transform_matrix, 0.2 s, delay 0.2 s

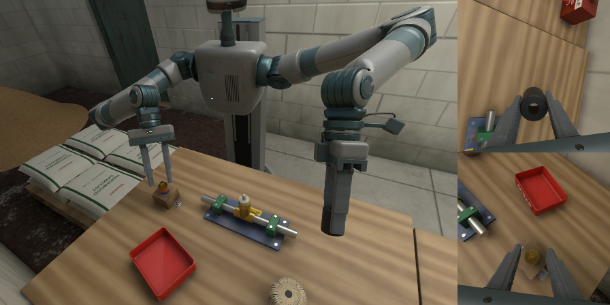R 648 12 94, 46 31 -83, 55 -83 0, 45. L 681 498 177, 50 12 -86, 82 24 51, 42. Base. Camera 1000 439 584, -70 -36 -62, -40 91 -7
right matrix: 0.695 0.550 0.463 0.648 0.458 -0.835 0.306 0.012 0.555 0.000 -0.832 0.094; gripper: 0.045
left matrix: -0.271 0.824 0.497 0.681 0.962 0.243 0.122 0.498 -0.020 0.511 -0.859 0.177; gripper: 0.042
base: 0.000 0.000 0.000

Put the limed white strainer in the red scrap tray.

right matrix: 0.656 0.616 0.437 0.643 0.512 -0.788 0.342 0.074 0.555 0.000 -0.832 0.149
left matrix: -0.271 0.823 0.498 0.681 0.962 0.244 0.121 0.498 -0.022 0.512 -0.858 0.177; gripper: 0.033
